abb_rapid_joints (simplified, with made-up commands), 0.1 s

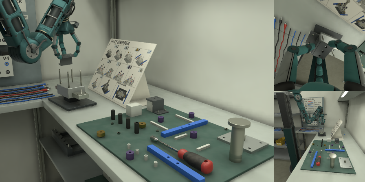R joints -6 14 127 41 -112 137, 427 105 214, 9 3 -100, -29 -95 -5, 48, tips 0 -22 151, 33 19 152, -32 18 152. Torso joints 805. Base. Camera -260 -924 361, 72 64 -26, 66 -75 0
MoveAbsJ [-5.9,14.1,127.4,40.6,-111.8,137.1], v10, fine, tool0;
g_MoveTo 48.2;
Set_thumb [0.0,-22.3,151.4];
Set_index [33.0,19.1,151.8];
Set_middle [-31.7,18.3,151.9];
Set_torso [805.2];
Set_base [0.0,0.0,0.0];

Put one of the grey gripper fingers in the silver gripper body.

MoveAbsJ [-12.6,14.9,119.7,39.6,-109.4,134.4], v400, fine, tool0;
g_MoveTo 33.2;
Set_thumb [0.0,-14.2,148.2];
Set_index [12.1,10.1,144.8];
Set_middle [-10.7,9.3,144.8];
